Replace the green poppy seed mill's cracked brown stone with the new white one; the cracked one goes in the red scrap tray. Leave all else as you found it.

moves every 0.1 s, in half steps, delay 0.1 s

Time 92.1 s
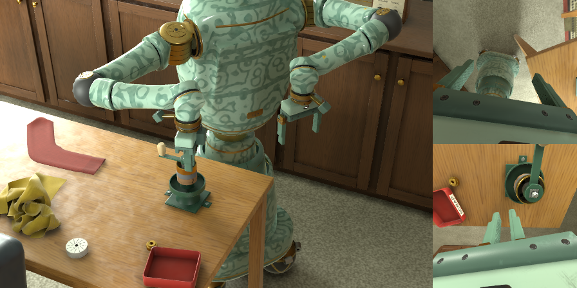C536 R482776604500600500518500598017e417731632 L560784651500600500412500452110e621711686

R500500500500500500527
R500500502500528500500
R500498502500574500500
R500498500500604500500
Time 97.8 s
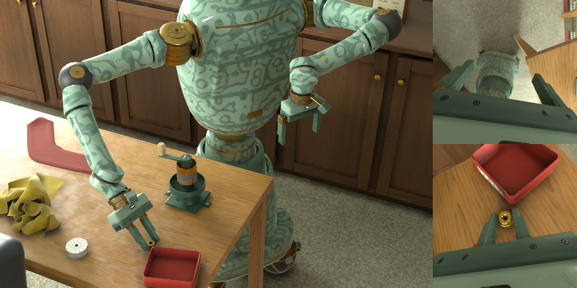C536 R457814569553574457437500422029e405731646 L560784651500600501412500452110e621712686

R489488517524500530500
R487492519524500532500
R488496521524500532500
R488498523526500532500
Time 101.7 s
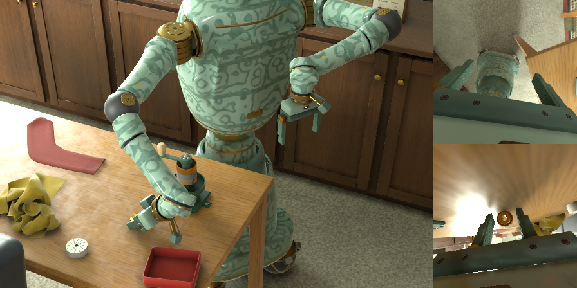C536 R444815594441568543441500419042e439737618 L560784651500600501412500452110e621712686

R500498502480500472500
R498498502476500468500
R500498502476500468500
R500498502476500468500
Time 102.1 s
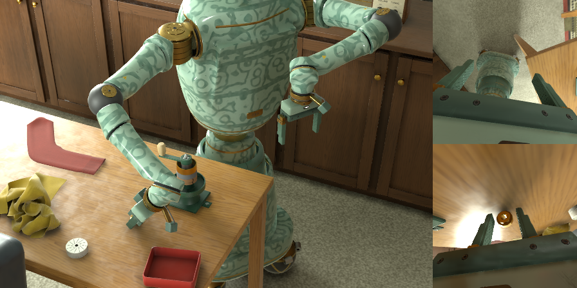C536 R444814594456584532441500419042e428734624 L560784651500600501412500452110e621712686

R500498502476500468500
R498500502476500468500
R498500502478500468500
R500500502478500466500
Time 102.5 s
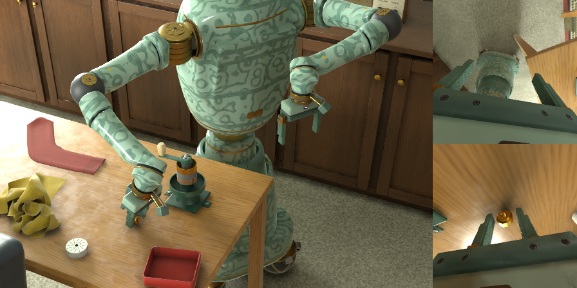C536 R444814594477596516441500419042e415732634 L560784651500600501412500452110e621712686

R500498500476500466500
R500498502476500468500
R500498502476500468500
R500498500476500468500
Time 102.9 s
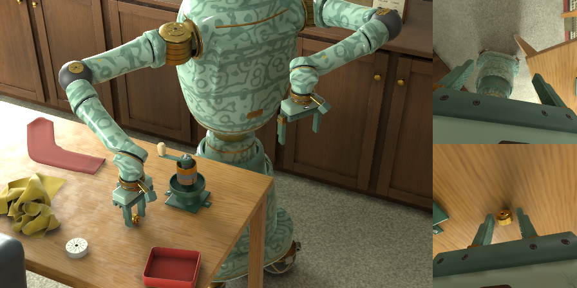C536 R444814594500600500441500419042e405730646 L560784651500600501412500452110e621712686

R500500500476500468500
R500500502476500468500
R500498502476500466500
R500498502476500466500e480502549
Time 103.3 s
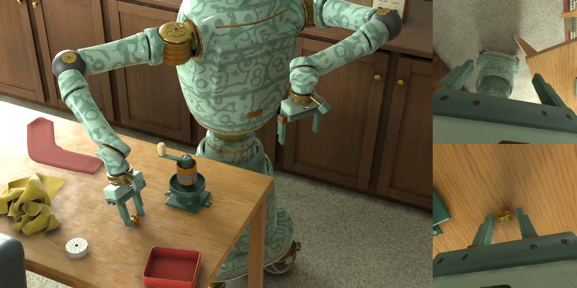C536 R444814594523596483441500419042e399727657 L560784651500600501412500452110e621712686

R500498500476500466500
R500498500476500468500
R498498502478500468500
R498498502478500470500
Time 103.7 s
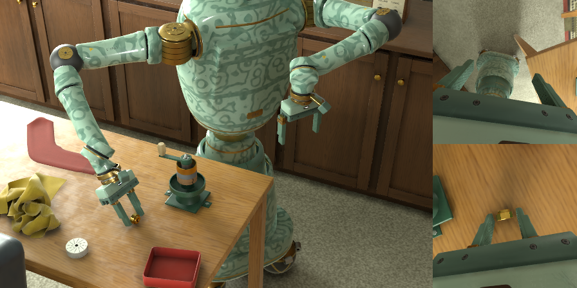C536 R443814594544584468441500419042e395728666 L560784651500600501412500452110e621712686

R500498500482498477500
hold
hold
R502500502500500500500
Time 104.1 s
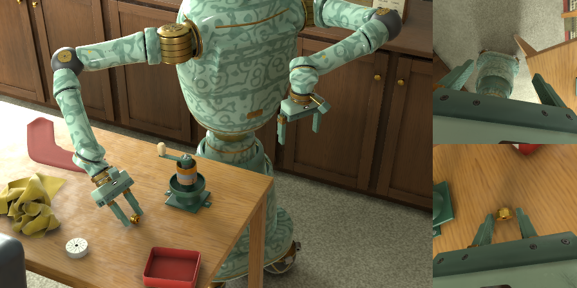C536 R443814594555573460441500419042e394734673 L560784651500600501412500452110e621712686

hold
hold
R500498500500500500475
hold
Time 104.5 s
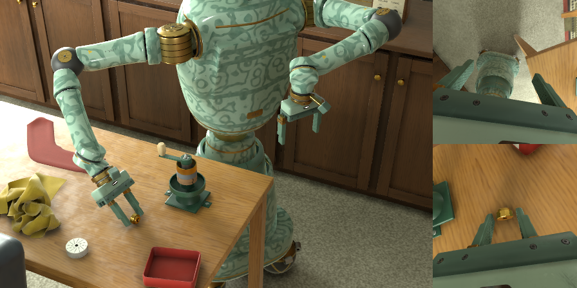C536 R443814594555573460441500419042e394734673 L560784651500600501412500452110e621712686

hold
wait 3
R500494502
R500490502500500502500
R498492502509500513500
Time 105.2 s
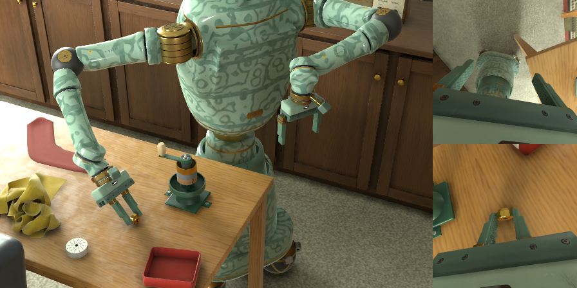C536 R443814594555573460441500419029e394734673 L560784651500600501412500452110e621712686

R498496502518500523500
R502500500522500530500e511464453
R502500500522500532500
R498500502524500532500
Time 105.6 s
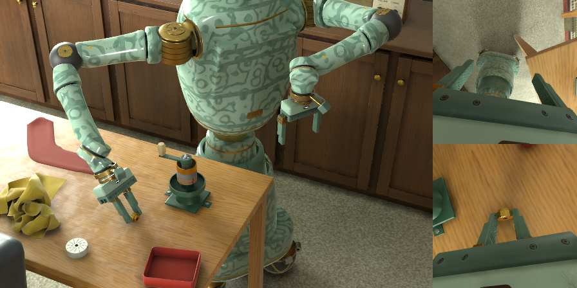C536 R443813595544584469441500419029e395727667 L560784651500600501412500452110e621712686

R498500502524500532500
R498500500522502532500
R498500502522502532500
R498500502524500532500
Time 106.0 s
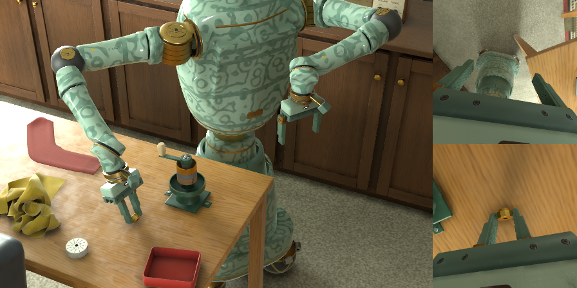C536 R443813595523596484441500419029e398726659 L560784651500600501412500452110e621712686

R498500502524500532500
R500500502524500532500
R500500502524500532500
R500500502524500532500
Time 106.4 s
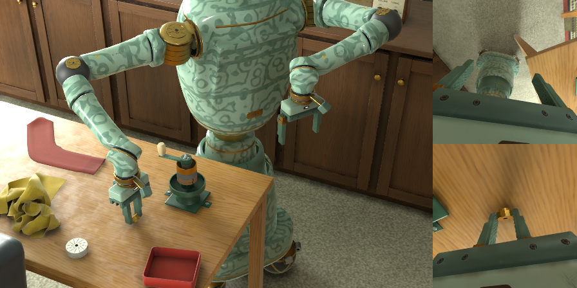C536 R442814595500600500441500419029e403729648 L560784651500600501412500452110e621711686

R498500500522500532500
R498500502522500532500
R498498502524500534500
R500498502524500534500e554514448
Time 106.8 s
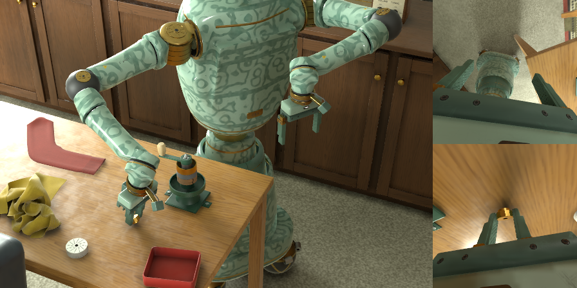C536 R442814595478596517441500419029e412733637 L560784651500600501412500452110e621711686

R500500502522500532500
R498498500522500532500
R498498502524500532500
R500500502524500532500
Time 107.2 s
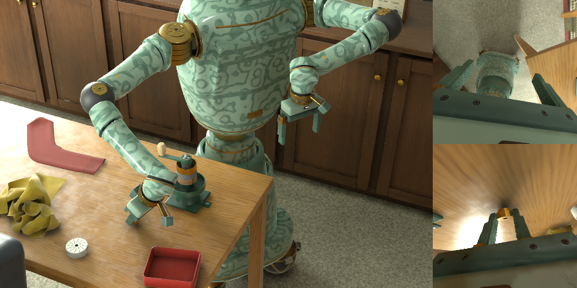C536 R442814595456584532441500419029e423736627 L560784651500600501412500452110e621712686

R500500500520500529500
R500502500513500519500
R500504502
hold
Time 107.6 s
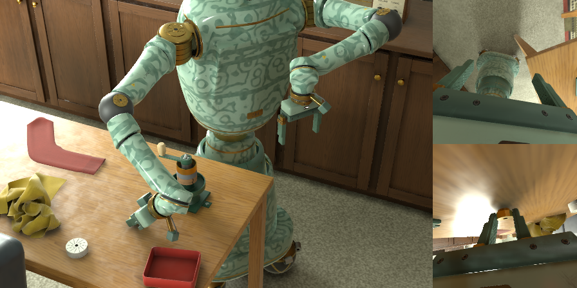C536 R442814595441568543441500419029e435739620 L560784651500600501412500452110e621712686

hold
hold
R500500500500500500500
hold
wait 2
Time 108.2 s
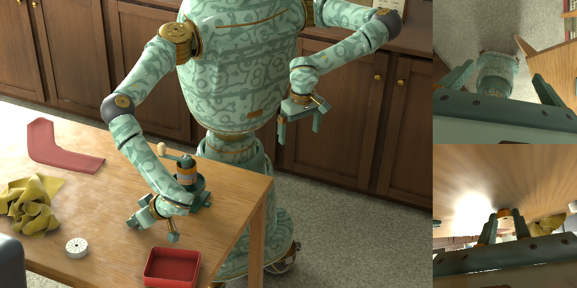C536 R442815595441568543441500419029e436740620 L560784651500600501412500452110e621712686

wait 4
R500498500500500500515
hold
hold
R500500502
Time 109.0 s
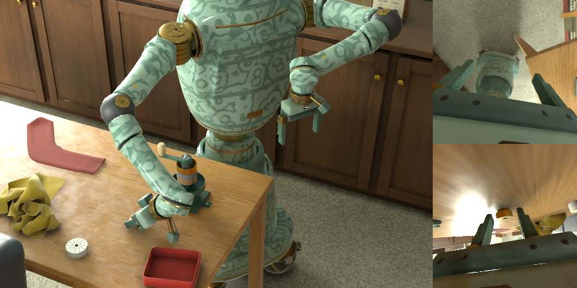C536 R442814595441568543441500419044e436740620 L560784651500600501412500452110e621712686

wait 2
R500496500
R500478502
R500456502498498496500
R508430507491496485500
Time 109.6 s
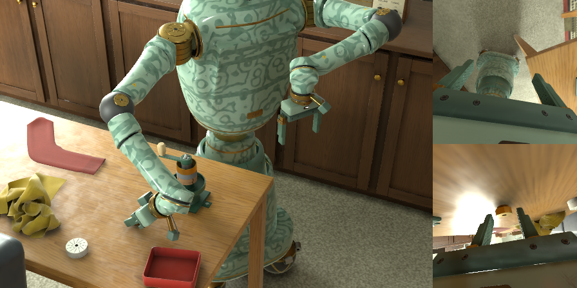C536 R442812595441568543441500419044e435739620 L560784651500600501412500452110e621712686

R519412511484494475500
R532406522478494470500
R544410529478492468500
R556416536480492467500
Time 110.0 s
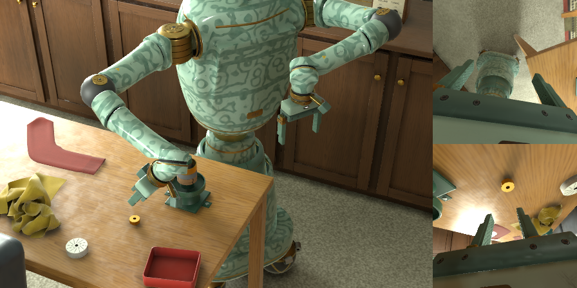C536 R447794598453583531445499417044e423729626 L560784651500600501412500452110e621712686

R563420543480492467503
R571426549480494467500
R574434553482494467500
R580444556482492465500
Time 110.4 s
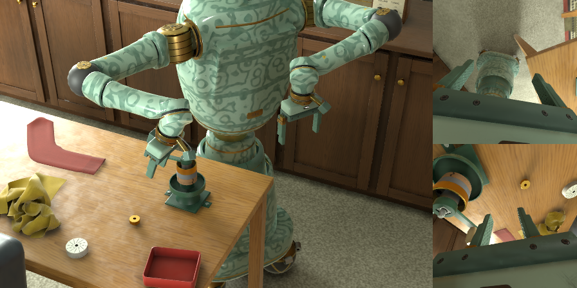C536 R461778607473595515450499414047e414725635 L560784651500600501412500452110e621712686

R582458558482492465500
R573490551486492467500
R557524538488494473500
R533552520493496483500
